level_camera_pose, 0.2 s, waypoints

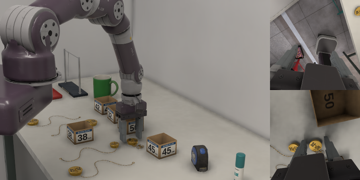R -6 615 1350, 0 100 -1, 88 1 47, 50. L -629 369 1378, 0 100 0, 98 0 -20, 94. Camera 637, 0 32 95, 100 -1 0
R499654587500600499588501547050 L343592594500600500598500480094

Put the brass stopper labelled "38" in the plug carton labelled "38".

R499655587500600499588500547050
